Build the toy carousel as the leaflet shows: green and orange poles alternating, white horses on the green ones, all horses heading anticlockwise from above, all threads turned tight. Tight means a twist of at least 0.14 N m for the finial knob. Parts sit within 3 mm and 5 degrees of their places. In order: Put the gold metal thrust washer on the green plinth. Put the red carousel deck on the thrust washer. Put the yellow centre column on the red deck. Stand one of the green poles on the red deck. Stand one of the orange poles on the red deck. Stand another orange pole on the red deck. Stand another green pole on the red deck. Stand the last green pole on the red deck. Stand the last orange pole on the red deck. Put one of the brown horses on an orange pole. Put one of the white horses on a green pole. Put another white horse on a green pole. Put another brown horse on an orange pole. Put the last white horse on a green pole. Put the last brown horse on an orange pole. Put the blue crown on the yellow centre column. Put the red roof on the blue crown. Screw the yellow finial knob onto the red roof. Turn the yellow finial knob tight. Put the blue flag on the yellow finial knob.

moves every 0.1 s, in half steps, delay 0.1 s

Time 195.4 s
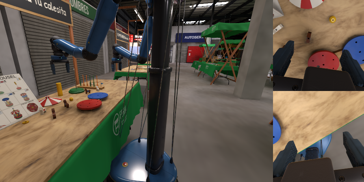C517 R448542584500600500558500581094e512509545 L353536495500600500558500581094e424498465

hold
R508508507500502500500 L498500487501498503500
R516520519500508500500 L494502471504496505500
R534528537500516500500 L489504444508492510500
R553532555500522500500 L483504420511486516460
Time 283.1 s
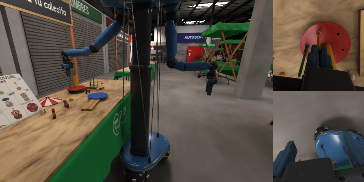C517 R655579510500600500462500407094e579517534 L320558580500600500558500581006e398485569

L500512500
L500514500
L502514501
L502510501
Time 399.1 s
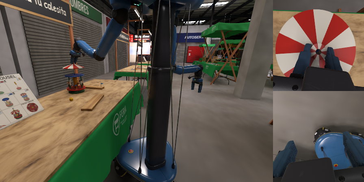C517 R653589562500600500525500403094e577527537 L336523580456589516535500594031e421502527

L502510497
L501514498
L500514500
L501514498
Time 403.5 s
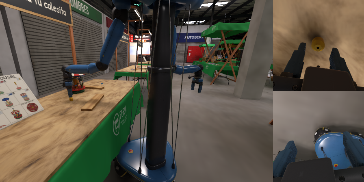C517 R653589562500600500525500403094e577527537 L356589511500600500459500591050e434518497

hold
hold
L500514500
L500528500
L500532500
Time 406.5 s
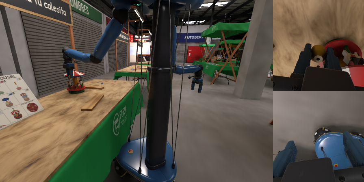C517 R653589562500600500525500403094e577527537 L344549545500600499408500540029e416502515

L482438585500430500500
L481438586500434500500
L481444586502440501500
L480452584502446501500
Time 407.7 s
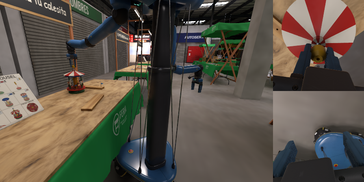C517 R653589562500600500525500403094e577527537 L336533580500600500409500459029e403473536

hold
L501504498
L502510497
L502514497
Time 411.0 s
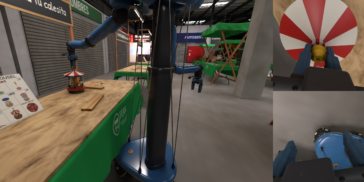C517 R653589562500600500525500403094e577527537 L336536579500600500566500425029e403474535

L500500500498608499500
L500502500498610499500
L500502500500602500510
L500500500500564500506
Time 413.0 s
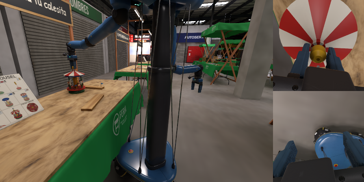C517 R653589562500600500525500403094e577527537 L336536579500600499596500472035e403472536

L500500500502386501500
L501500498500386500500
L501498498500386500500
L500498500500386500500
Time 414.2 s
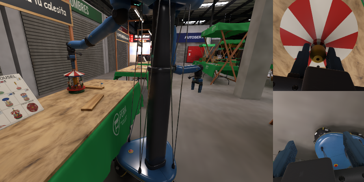C517 R653589562500600500525500403094e577527537 L336536579500600499431501572035e403472536

L501500498502384501500
L500500500500386500500
L500498500500386500500
L500498500499386502500
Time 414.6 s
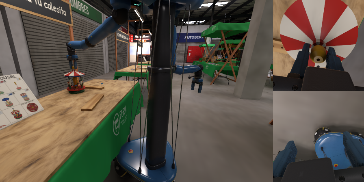C517 R653589562500600500525500403094e577527537 L336536579500600500400500493035e403473536

L500500500499394502500
L500500500500434500500
L500500500
L500498500500496500500
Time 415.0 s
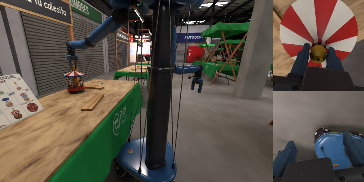C517 R653589562500600500525500403094e577527537 L336536579500600499423500436035e403472536

hold
hold
L500500500500500500482
hold
hold
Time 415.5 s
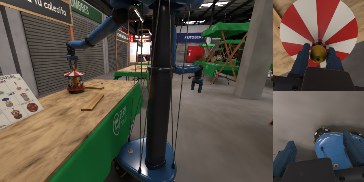C517 R653589562500600500525500403094e577527537 L336536579500600499424500435035e403472536

hold
hold
hold
L500500500500508500500
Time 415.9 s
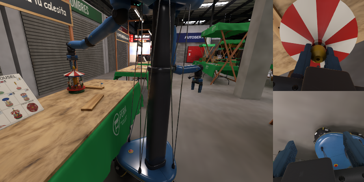C517 R653589562500600500525500403094e577527537 L336536579500600499424500435029e403472536

L500500500500550500500
L500500500500594500500
L500500500500610500500
L500500500500614500500
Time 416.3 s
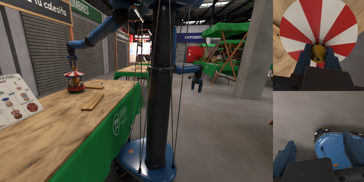C517 R653589562500600500525500403094e577527537 L336536579500600499402500478029e403472536

L500500500501614498500
L500500500501614498500
L500500500500614500500
L500500500498616499500
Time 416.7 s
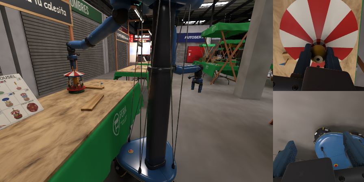C517 R653589562500600500525500403094e577527537 L336536579499600500427500569029e403473536

L500500500498616499500
L501500498500614500500
L501500498499614497500
L501500498498614499500
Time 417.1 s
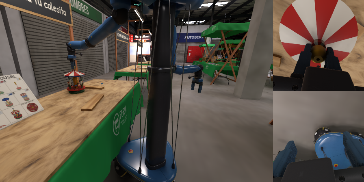C517 R653589562500600500525500403094e577527537 L336536579500600500507500600029e403473536

L500500500500614500500
L500500500498614499500
L500500500500616500500
L500500500500616500500
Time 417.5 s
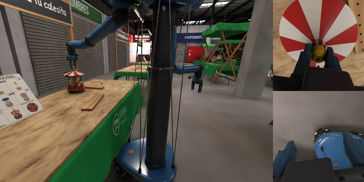C517 R653589562500600500525500403094e577527537 L336536579500600500574500567029e403472536

L501500498498614499500
L501500498500614500500
L501500498500614500500
L500500500498614499500
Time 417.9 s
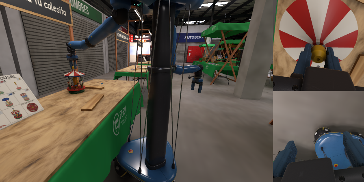C517 R653589562500600500525500403094e577527537 L336537579500600500597500476029e403473536

L500500500498616499500
L500500500501614498500
L501500498501614498500
L501500498498616499500
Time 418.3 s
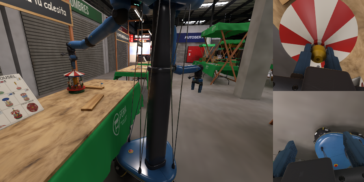C517 R653589562500600500525500403094e577527537 L336537579500600500553500415029e403473536

L500500500498614499500
L500500500500606500510
L500500500500566500507
L500500500500524500500
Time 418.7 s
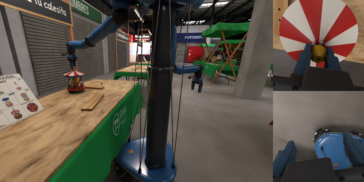C517 R653589562500600500525500403094e577527537 L336537579500600500473500404032e403473536

hold
L501498498500492500500
L501498498500450500500
L500500500500408500500
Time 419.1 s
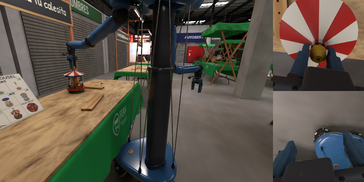C517 R653589562500600500525500403094e577527537 L336537579500600500478500402036e403473536

L500500500500388500500
L500498500500386500500
L500500500500386500500
L500500500500384500500
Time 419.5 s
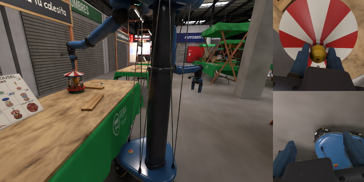C517 R653589562500600500525500403094e577527537 L336537579500600500567500425036e403473536

L500498500500384500500
L500498500499386502500
L501500498499386502500
L501500498500386500500
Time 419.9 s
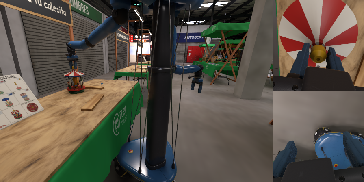C517 R653589562500600500525500403094e577527537 L336537579500600499600500493036e403473536

L500498500500386500500
L500498500500386500500
L500500500500386500500
L500500500500386500500
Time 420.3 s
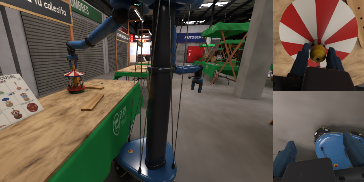C517 R653589562500600500525500403094e577527537 L336537579500600499561500579036e403472536

L500500500500386500500
L501500498499386502500
L501498498499384502500
L500500500502386501500
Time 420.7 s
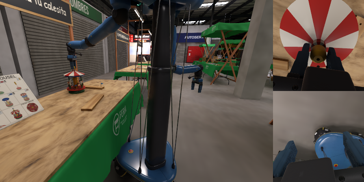C517 R653589562500600500525500403094e577527537 L336537579500600499489501599036e403472536

L500500500502386501500
L500500500500386500500
L500498500500386500500
L500498500499386502500
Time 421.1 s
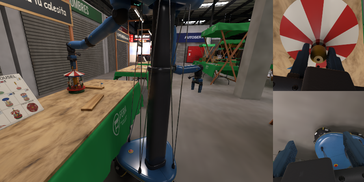C517 R653589562500600500525500403094e577527537 L336537579500600500411500546036e403472536

L500500500499384502500
L500500500502386501500
L500500500502386501500
L500500500500394500500
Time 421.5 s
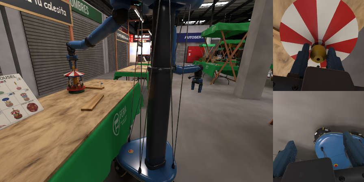C517 R653589562500600500525500403094e577527537 L336537579500600500408500461036e403473536

L500498500500434500500
hold
L500500500500496500500
hold
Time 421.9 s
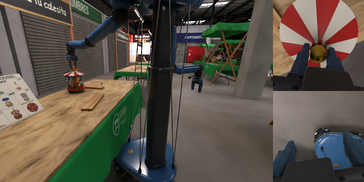C517 R653589562500600500525500403094e577527537 L336537579500600500424500435036e403473536

hold
L501500498500502500481
hold
hold
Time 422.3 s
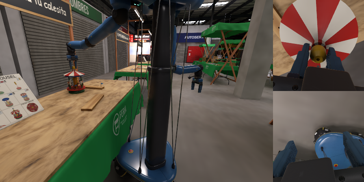C517 R653589562500600500525500403094e577527537 L336537579500600500423500436036e403473536

L500498500
hold
hold
L500498500500508500500
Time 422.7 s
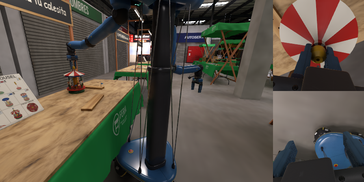C517 R653589562500600500525500403094e577527537 L336537579500600500423500436029e403473536

L500498500500548500500
L500498500500592500500
L500498500500610500500
L500498500500614500500
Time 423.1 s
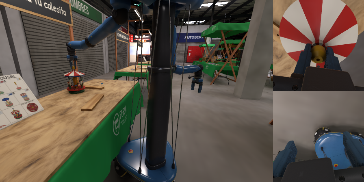C517 R653589562500600500525500403094e577527537 L336537579500600500401500488029e403473536

L500498500500614500500
L500498500500614500500
L502498501500614500500
L502498501498616499500
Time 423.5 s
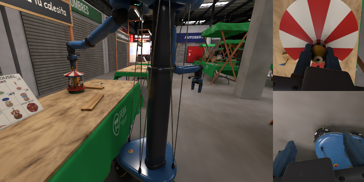C517 R653589562500600500525500403094e577527537 L336537579499600500427500569029e403473535

L502498501498616499500
L503498499501614498500
L503498499499614497500
L503498499498614499500
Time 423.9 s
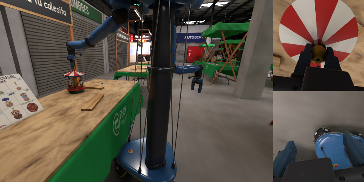C517 R653589562500600500525500403094e577527537 L336537579500600500506500600029e403473536

L503498499500616500500
L501498498500616500500
L501498498498614499500
L501498498498614499500
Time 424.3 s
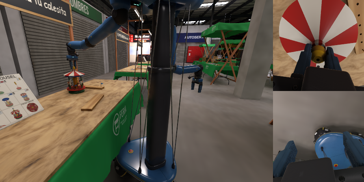C517 R653589562500600500525500403094e577527537 L336537579500600500574500567029e403473536

L501498498500614500500
L501498498500614500500
L501498498500614500500
L501498498500614500500
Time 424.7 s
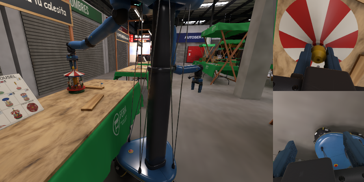C517 R653589562500600500525500403094e577527537 L336537580500600500597500475029e403473536

L501498498498614499500
L501498498498614499500
L501498498500616500500
L501498498499616497500
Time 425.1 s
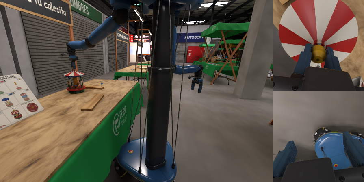C517 R653589562500600500525500403094e577527537 L336537579499600500543500410029e403474535

L500498500498614499500
L498500499500606500510
L498498499500566500507
L500498500500522500500
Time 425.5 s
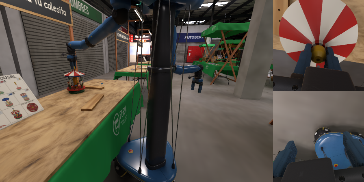C517 R653589562500600500525500403094e577527537 L336537579500600500473500404029e403473536

hold
L501500498500492500500
L501500498500452500500
L500500500500408500500
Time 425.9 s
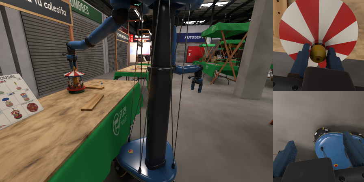C517 R653589562500600500525500403094e577527537 L336537579500600500479500402036e403473536

L500500500500388500500
L500500500500386500500
L500500500499386502500
L500498500499386502500
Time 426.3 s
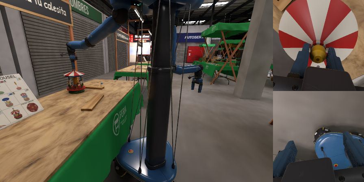C517 R653589562500600500525500403094e577527537 L336537579500600500567500425036e403473536

L500498500500386500500
L501500498500384500500
L501500498500384500500
L500500500500386500500
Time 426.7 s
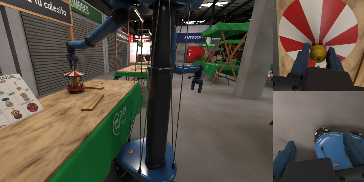C517 R653589562500600500525500403094e577527537 L336537579500600499600500493036e403473536

L500498500500386500500
L500498500500386500500
L500500500500386500500
L500500500499386502500
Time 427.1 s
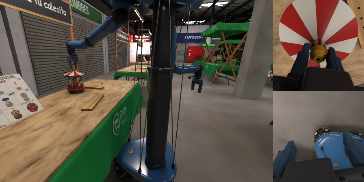C517 R653589562500600500525500403094e577527537 L336537579500600499569500572036e403472536

L500500500499386502500
L500498500502386501500
L500498500502386501500
L501500498500386500500
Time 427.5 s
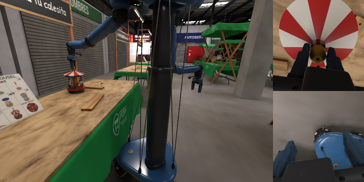C517 R653589562500600500525500403094e577527537 L336537579500600500479500598036e403473536

L500500500500384500500
L500500500500384500500
L500500500500386500500
L500498500499386502500
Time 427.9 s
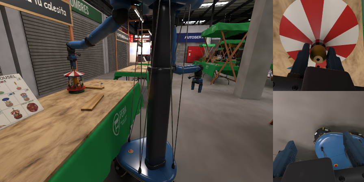C517 R653589562500600500525500403094e577527537 L336537579500600499411501546036e402472536

L500498500499386502500
L500500500502386501500
L501500498502386501500
L501500498500394500500
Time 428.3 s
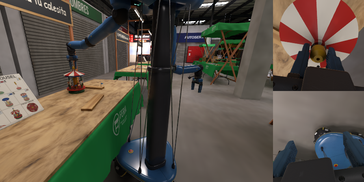C517 R653589562500600500525500403094e577527537 L336537579500600500408500461036e403473535

L500500500500434500500
L500498500500478500500
hold
hold
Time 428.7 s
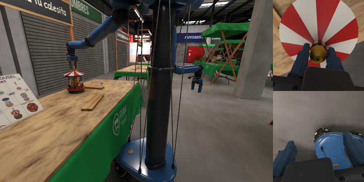C517 R653589562500600500525500403094e577527537 L336537579500600500423500436036e403473536

L500500500500500500482
hold
hold
hold
L500500500500508500500
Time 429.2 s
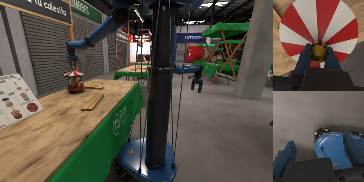C517 R653589562500600500525500403094e577527537 L336537579500600500423500436029e403473536

L500500500500550500500
L500500500500592500500
L500500500500610500500
L500500500500614500500
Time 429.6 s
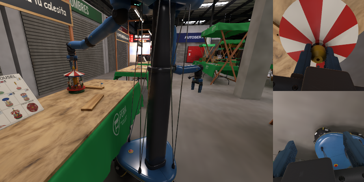C517 R653589562500600500525500403094e577527537 L336537579500600500401500488029e403473536

L500500500500616500500
L500500500500616500500
L500500500498614499500
L500500500498614499500
